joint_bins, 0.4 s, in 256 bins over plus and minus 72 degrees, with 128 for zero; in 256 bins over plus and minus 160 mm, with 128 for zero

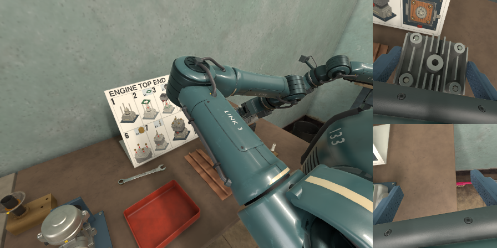R joints 118 93 -107 135 -108 61 37, 432 -329 184, 70 13 -71, 18 -98 -1, 107. L joints 110 0 -98 109 -116 91 111, 429 -78 177, 70 0 -71, 1 -100 0, 101. Torso joints 362. Base. Camera 70 389 525, 69 -43 -58, -54 -84 -2

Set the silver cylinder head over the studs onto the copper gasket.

128 128 128 128 128 128 128 249 126 127 126 128 126 127 130 255 128 128 128 128
